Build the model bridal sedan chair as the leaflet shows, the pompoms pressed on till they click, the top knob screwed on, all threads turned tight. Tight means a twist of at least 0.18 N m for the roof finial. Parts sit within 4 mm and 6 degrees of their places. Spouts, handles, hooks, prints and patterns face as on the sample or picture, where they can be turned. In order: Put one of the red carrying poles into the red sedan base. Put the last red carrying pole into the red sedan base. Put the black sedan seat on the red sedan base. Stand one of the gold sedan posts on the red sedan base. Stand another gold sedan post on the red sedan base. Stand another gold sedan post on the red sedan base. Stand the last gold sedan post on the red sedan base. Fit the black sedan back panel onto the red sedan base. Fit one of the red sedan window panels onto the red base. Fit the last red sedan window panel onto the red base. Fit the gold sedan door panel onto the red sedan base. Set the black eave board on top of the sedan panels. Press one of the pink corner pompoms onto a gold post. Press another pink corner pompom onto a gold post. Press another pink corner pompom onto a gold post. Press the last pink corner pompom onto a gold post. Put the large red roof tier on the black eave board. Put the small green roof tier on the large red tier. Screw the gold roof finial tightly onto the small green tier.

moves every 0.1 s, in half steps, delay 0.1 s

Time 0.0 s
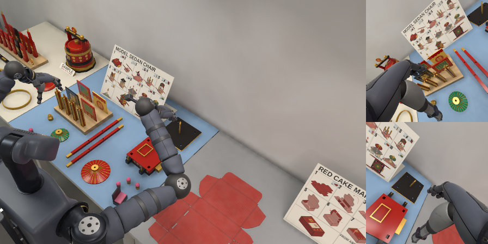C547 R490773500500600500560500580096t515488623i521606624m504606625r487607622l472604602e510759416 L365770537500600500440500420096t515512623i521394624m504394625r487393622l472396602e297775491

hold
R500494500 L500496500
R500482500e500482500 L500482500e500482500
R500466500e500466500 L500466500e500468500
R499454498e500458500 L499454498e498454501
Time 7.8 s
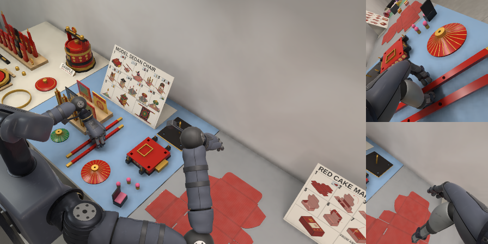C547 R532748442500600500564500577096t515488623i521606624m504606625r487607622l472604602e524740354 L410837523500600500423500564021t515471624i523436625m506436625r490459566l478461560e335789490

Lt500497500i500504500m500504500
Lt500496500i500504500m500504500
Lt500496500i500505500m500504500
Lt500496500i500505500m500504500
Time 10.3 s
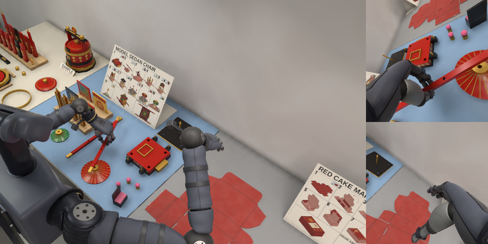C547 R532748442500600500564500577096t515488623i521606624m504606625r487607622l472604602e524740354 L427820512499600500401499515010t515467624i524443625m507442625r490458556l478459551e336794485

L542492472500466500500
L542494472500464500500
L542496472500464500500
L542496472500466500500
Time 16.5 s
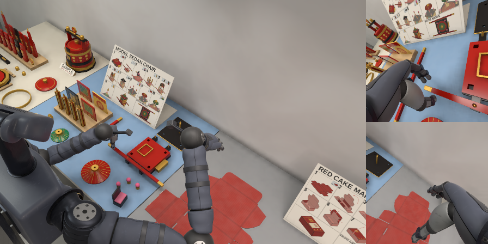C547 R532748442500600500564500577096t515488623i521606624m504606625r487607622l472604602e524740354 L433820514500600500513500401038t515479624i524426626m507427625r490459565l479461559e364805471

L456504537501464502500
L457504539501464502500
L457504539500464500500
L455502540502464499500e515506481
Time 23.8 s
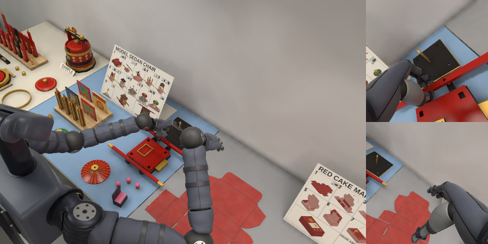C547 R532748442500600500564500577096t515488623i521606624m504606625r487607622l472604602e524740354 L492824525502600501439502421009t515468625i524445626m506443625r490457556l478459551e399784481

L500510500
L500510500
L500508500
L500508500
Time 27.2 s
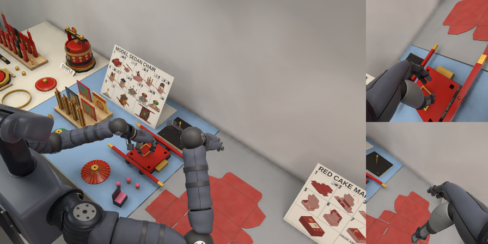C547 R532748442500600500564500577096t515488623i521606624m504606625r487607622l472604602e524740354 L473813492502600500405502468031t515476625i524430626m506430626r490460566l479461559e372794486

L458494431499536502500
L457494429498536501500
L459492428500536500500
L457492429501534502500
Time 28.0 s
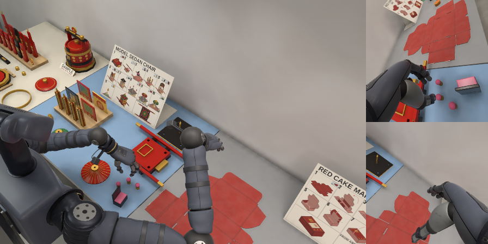C547 R532748442500600500564500577096t515488623i521606624m504606625r487607622l472604602e524740354 L454810460501600500403501522031t515476625i524430626m506430626r490460566l479461559e360795487

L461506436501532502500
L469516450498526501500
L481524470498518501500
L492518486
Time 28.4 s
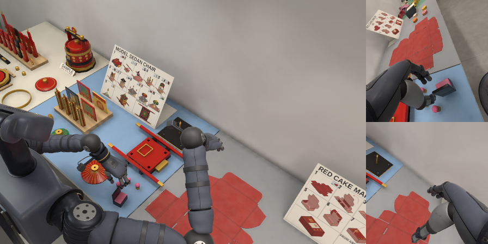C547 R532748442500600500564500577096t515488623i521606624m504606625r487607622l472604602e524740354 L447813448500600500410500543031t515476625i524430626m506430626r490460566l479461559e357796486

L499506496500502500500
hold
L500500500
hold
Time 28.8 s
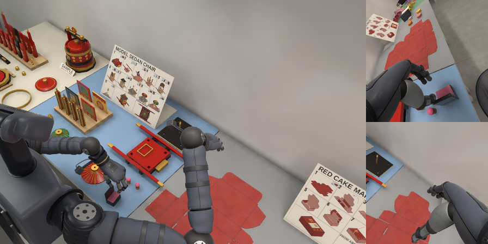C547 R532748442500600500564500577096t515488623i521606624m504606625r487607622l472604602e524740354 L446814447500600500411500545031t515476625i524430626m506430626r490460566l479461559e357797485

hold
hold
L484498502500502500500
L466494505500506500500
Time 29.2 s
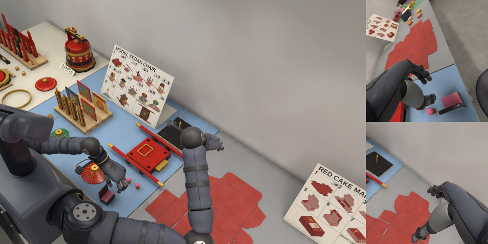C547 R532748442500600500564500577096t515488623i521606624m504606625r487607622l472604602e524740354 L446814447500600500411500545031t515476625i524430626m506430626r490460566l479461559e356796486

L455492509500508500500
L449494510500506500500
L457502508500506500500
L470510504
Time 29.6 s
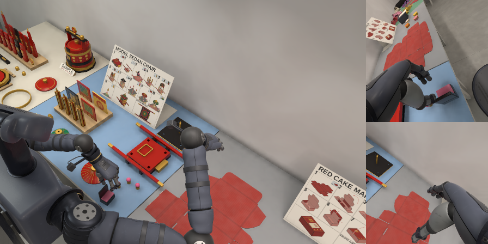C547 R532748442500600500564500577096t515488623i521606624m504606625r487607622l472604602e524740354 L436813449500600500413500550031t515476625i524430626m506430626r490460566l479461559e346793488

L486508502500502500500
hold
hold
L496512501501500502500t500495500i500506500m500505500
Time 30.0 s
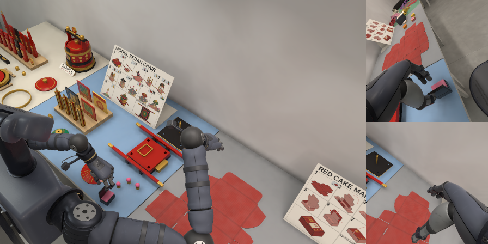C547 R532748442500600500564500577096t515488623i521606624m504606625r487607622l472604602e524740354 L433814449501600500414501551031t515476625i524430626m506430626r490460566l479461559e343793488

L494526502t500494500i500507500m500506500
L494534502t500494500i500507500m500506500
L496536501t500495500i500507500m500506500
L498530501t500495500i500507500m500506500
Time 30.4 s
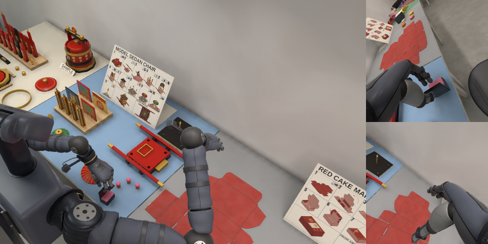C547 R532748442500600500564500577096t515488623i521606624m504606625r487607622l472604602e524740354 L432820449500600500414500551018t515470625i524438626m506437626r490460566l479461559e340794487

L500520500t500495500i500507500m500506500
L500510500t500495500i500507500m500506500
Lt500495499i500506499m500506499
L500500500t500500499i499503499m500506500
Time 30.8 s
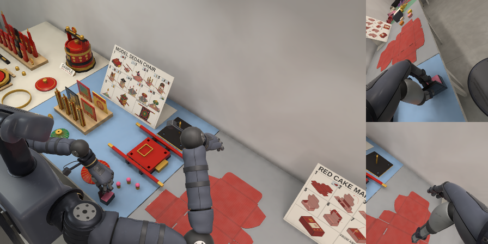C547 R532748442500600500564500577096t515488623i521606624m504606625r487607622l472604602e524740354 L432824449500600500414500551006t515465625i524445627m506444626r490460566l479461559e339794486

Lt500493498i499506498m500502499r500500499
Lt501486496i498507498m500503498r500500497l500499498
Lt502481494i498508497m500505496l501500497
Lr500500497l501500497
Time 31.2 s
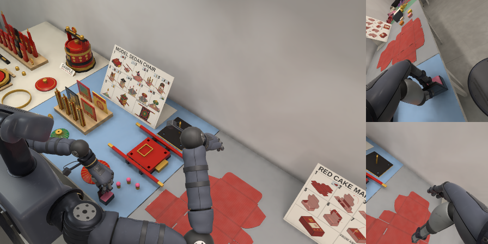C547 R532748442500600500564500577096t515488623i521606624m504606625r487607622l472604602e524740354 L432824449500600500414500551004t514465625i524447626m506445626r490460564l479461558e339794486

Lt502484495i498509497m499507496r500500497l501500497
L500496500500502500500r500500497
L501476502r500500497l500500498
L505454509t503485495r500499497l500500498
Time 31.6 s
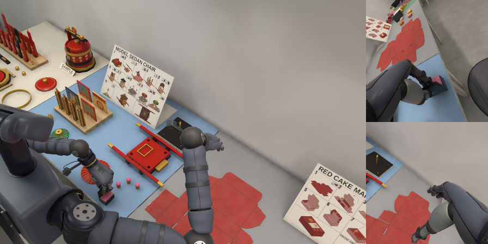C547 R532748442500600500564500577096t515488623i521606624m504606625r487607622l472604602e524740354 L432823450500600500414500552003t514464625i525447626m506445625r490460561l479461555e340793487

L518442528500502500500
L531440552499504498500r500499498l500499498
L540450570498506499500
L547464578498506499500
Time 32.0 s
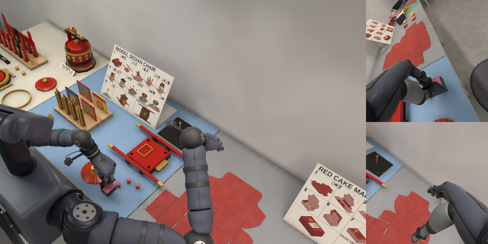C547 R532748442500600500564500577096t515488623i521606624m504606625r487607622l472604602e524740354 L437811458501600500416501553003t515464625i525447626m506445625r490459558l479460552e347788494

L549476584499506498500i497509496r499499499l500499499
L549482586499506498500
L550484583499506498500
L551486585499506498500r500499499l500499500
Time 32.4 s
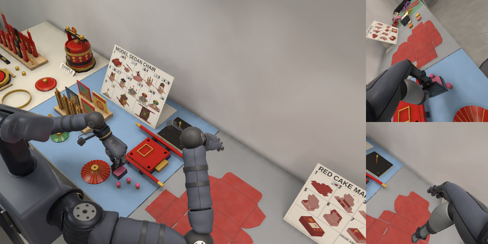C547 R532748442500600500564500577096t515488623i521606624m504606625r487607622l472604602e524740354 L448806476501600498418502557003t515464625i524447626m506445625r490458557l478459551e356783500

L551488585499506498500
L549490586499506498500
L550494583499506498500
L550500583499504498500
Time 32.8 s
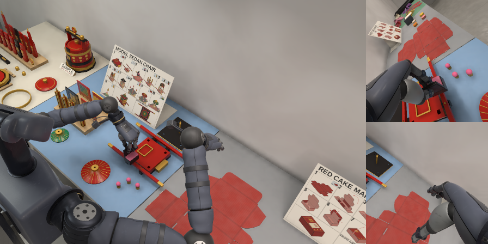C547 R532748442500600500564500577096t515488623i521606624m504606625r487607622l472604602e524740354 L459803495503600497421504561003t515464625i524447626m506445625r490457556l478458551e368777503

L547514580499504498500
L541528572499504498500
L526540547499504498500
L513542523
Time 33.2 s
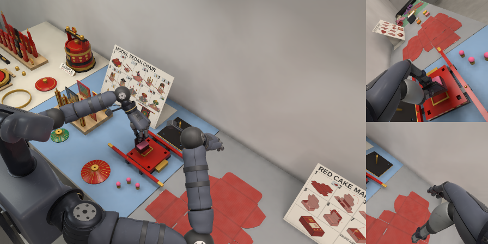C547 R532748442500600500564500577096t515488623i521606624m504606625r487607622l472604602e524740354 L469807511504600496423506564003t515464625i524447626m506445625r490457556l478458551e379773503

L502526508
L500508500502500499500
L498500501
hold
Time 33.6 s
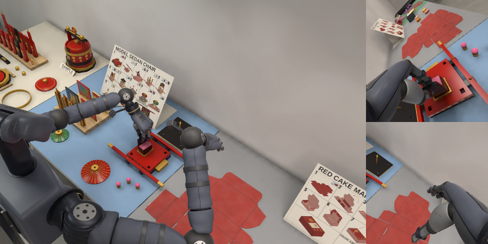C547 R532748442500600500564500577096t515488623i521606624m504606625r487607622l472604602e524740354 L470812513504600496424506565003t515464625i524447626m506445625r490457556l478458551e380773502

hold
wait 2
L499502498500498500500
L499502498500496500500
L500502500502496501500t504484495
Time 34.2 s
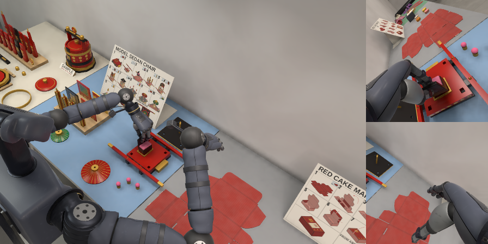C547 R532748442500600500564500577096t515488623i521606624m504606625r487607622l472604602e524740354 L469812513504600496423505564003t515464625i524447626m506445625r490457556l478458551e380774502

L502502499
L501502498500498500500
L499500498500496500500
L500500500501496502500
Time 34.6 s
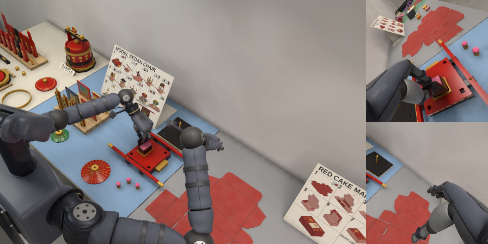C547 R532748442500600500564500577096t515488623i521606624m504606625r487607622l472604602e524740354 L470813513503600497422504562003t515464625i524447626m506445625r490457556l478458551e379774502

L500502500501496502500
hold
L500502500500498500500
L500502500502496499500
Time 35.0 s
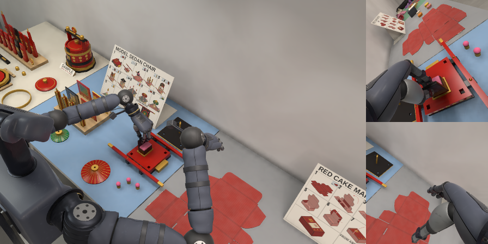C547 R532748442500600500564500577096t515488623i521606624m504606625r487607622l472604602e524740354 L470813513502600498420503560003t515464625i524447626m506445625r490457556l478458551e379774502

L499506498
L499508498
L500508500
L500510500
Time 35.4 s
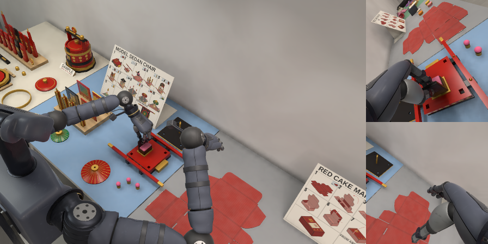C547 R532748442500600500564500577096t515488623i521606624m504606625r487607622l472604602e524740354 L470815513503600498419503559003t515464625i524447626m506445625r490457556l478458551e379775501

L500508500
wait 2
L500502500t502492497i499504498m500504498
L500500500t501500500i500501500m500501500
Lt500501500i500499500m500499500
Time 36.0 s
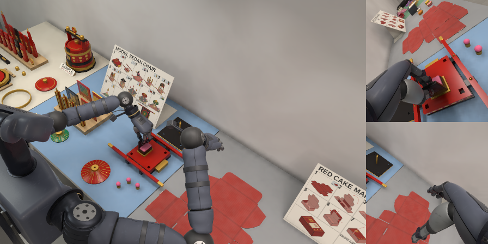C547 R532748442500600500564500577096t515488623i521606624m504606625r487607622l472604602e524740354 L470815513503600498419503559006t515465625i525446626m506444626r490457556l478458551e379775501

Lt500502500i500497500m500497500
L500500500t500503500i500496500m500496500
Lt500507500i499489500m500492500r500501502l500501501
Lt500506500r500503503l501502505
Lt500502499i499494499r500502506l500501503
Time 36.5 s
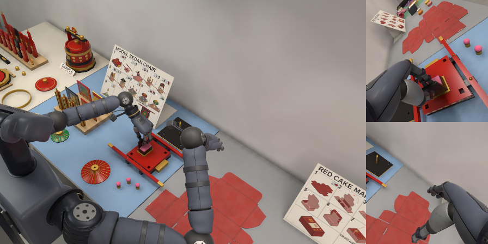C547 R532748442500600500564500577096t515488623i521606624m504606625r487607622l472604602e524740354 L470816513503600498419503559018t515471625i524438626m506438626r490458557l478459552e379775501

Lr500501504l501502503
L500496500t500499500l501502503
L500484500r500500502
L500470500i500501500r500500502
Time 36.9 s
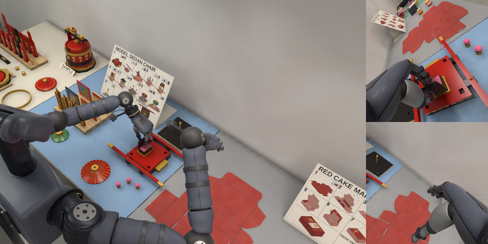C547 R532748442500600500564500577096t515488623i521606624m504606625r487607622l472604602e524740354 L470815513503600498419503559022t515471624i523435625m506435626r490460562l479462557e379775502

L500464500r500500502l500500502
L500468500r500500502
L498482501r500500502
Ll500499501
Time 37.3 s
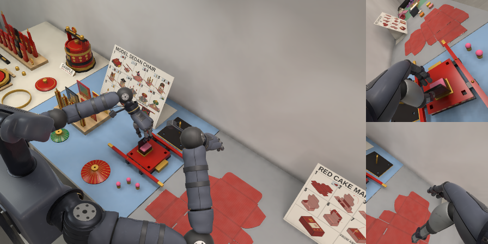C547 R532748442500600500564500577096t515488623i521606624m504606625r487607622l472604602e524740354 L470808513503600499419503559021t515471624i523436625m506435626r490460565l479462559e379773503

hold
hold
Lt500501500i500498501m500500499
Lt500510502i500488503m499507494
Lt500524502i497473502m499519477
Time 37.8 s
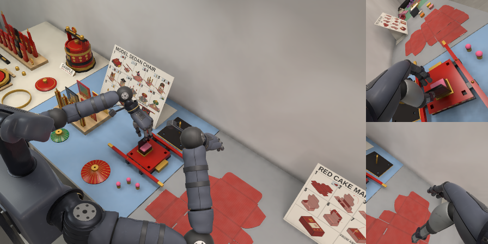C547 R532748442500600500564500577096t515488623i521606624m504606625r487607622l472604602e524740354 L470808513503600498419503559025t515474625i523431627m506438623r490460566l478461560e379773503

Lt500534499i493467498m500520462
Lt500530496i493473495m501510464
Li495486496m501501477
Lm500500489
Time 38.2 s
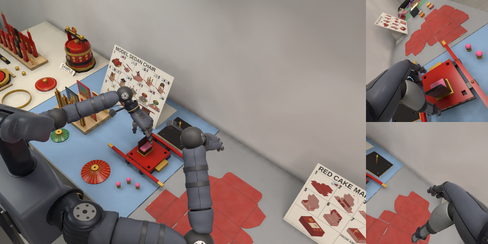C547 R532748442500600500564500577096t515488623i521606624m504606625r487607622l472604602e524740354 L470808513503600498419503559069t515510623i516395624m506456580r490460566l478461560e379773503

Lm500500494
hold
hold
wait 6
L488482503500492500500t500485502i499508502
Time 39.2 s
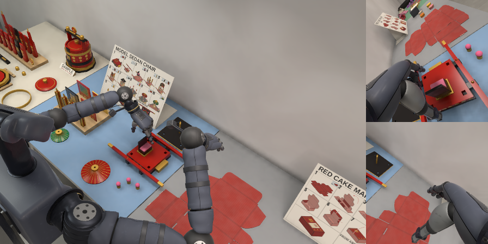C547 R532748442500600500564500577096t515488623i521606624m504606625r487607622l472604602e524740354 L470808513503600498419503559072t515512623i515394624m506456574r490460566l478461560e379773503

L474464511500482500500t500482502i499511502
L456462521500474500500t500484501i500513501
L441468527500468500500t500488500i500511500
L434476531500464500500t500488500i500510500
